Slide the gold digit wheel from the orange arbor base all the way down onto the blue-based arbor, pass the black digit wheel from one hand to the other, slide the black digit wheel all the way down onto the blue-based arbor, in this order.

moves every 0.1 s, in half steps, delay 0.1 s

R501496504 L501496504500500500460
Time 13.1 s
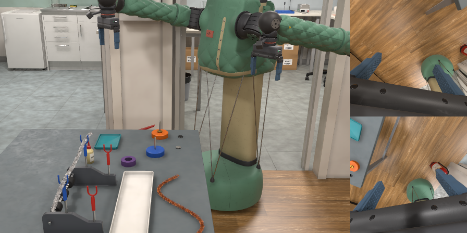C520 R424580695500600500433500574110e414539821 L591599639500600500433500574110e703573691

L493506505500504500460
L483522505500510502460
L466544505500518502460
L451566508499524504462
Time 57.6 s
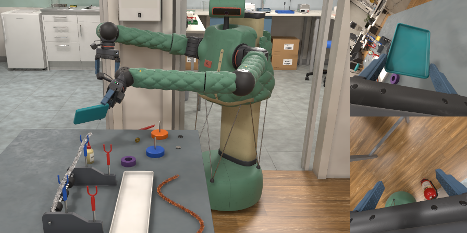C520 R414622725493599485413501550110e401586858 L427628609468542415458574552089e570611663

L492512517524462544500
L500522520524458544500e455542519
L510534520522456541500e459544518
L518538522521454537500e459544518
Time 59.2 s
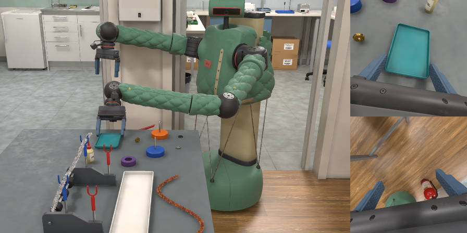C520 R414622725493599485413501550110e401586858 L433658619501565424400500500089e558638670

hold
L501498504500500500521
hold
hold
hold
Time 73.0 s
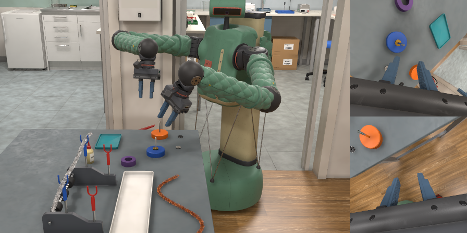C520 R471632662496597476403501523038e432589793 L490628589453585523441451564038e602627657

R573510423493488503500 L524478513533492519500
R574510421493490503500 L524476513535492519500
R573510423496490501500 L524476513533492519500
R573510423496490501500e594522419 L524476511533492519500e507522504
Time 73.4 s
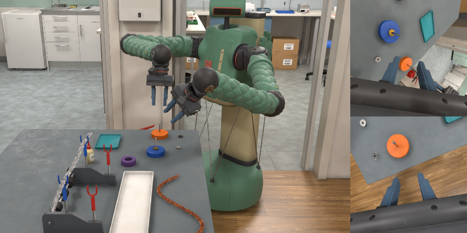C520 R486635645497596472401501515038e447592778 L495624591440570539447429546038e607632658

R573512425496490501500e600518423 L524476511533492519500
R568514428495490503500 L525474509533492519500
R555528444496492501500 L524476511533492519500
R539544459496494501500 L522476511533492519500
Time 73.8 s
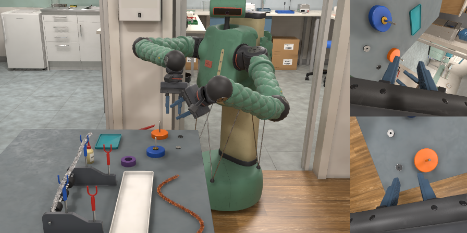C520 R501639629498595470400500507038e464594766 L500620592429551549455414524038e612638658

R519558477 L523476509533492519500
R508560493 L523474507533492519500
R500548502e517538487 L525476507531492519500
R501532504e517528489 L523478507527492516500
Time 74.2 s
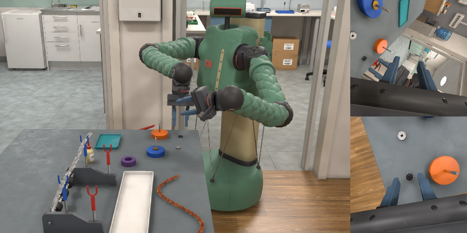C520 R505651625498595469400500506038e467602763 L505615593421528554467406500038e618646660

R501514504 L519482506520494512500
L513486505514498509500
R500496502
hold
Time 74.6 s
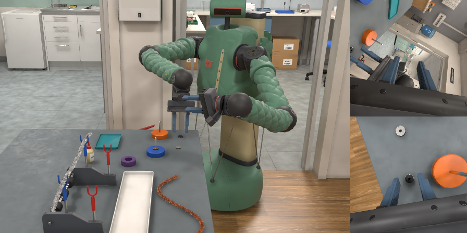C520 R505655625498595469400500506038e466603763 L509613594417514554475404486038e621650662

L499496504
hold
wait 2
R499494504
R499492506 L499498504
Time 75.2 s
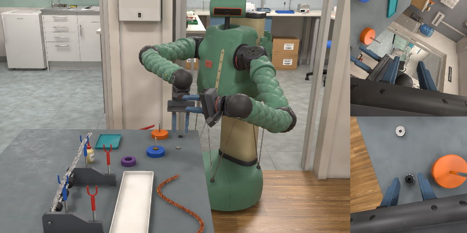C520 R505655625498595469400500506038e467602763 L508613594417514554475404486038e621650662

hold
hold
hold
R502510500500498500500
R502522498
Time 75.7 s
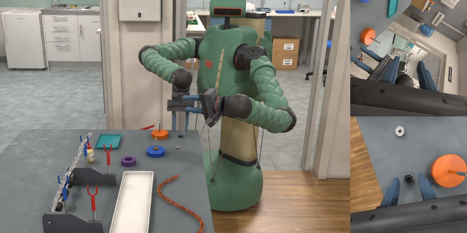C520 R505654625498595469400500506038e466603763 L508613594417514554475404486038e621651662

R502526498
R502520500
R502510502
R500502502
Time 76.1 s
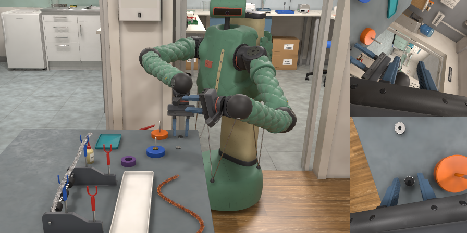C520 R505660624498595469400500505038e467606763 L508613594417514554475404486038e621651662

R500500502
hold
R500500502500500500462
hold
hold
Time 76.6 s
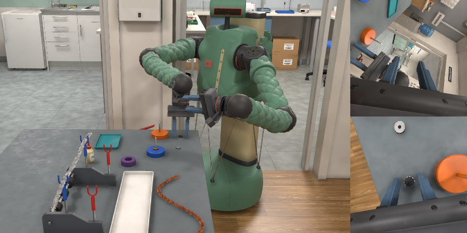C520 R505660624499595469400500505038e467606763 L508613594417514554475404486038e621651662

hold
R502500502
hold
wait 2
R502482502
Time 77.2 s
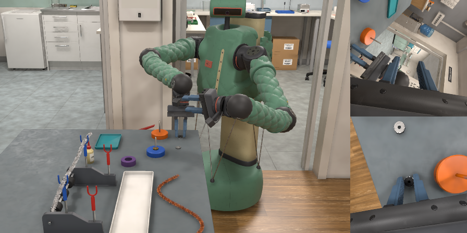C520 R505660624498595469400500505021e467606763 L508613594417514554475404486038e621651662

R500464502
R497442504495498497500e506484499
R493436505487496493500e488486508
R485442503478494487500
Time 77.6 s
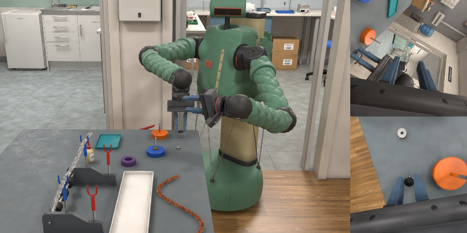C520 R504651624501594465400502503021e464601765 L508613594417514554475404486038e621650662

R483460503473492484500 L499496504
R479470502469492483500
R481472502469492483500
R479474504467492483500
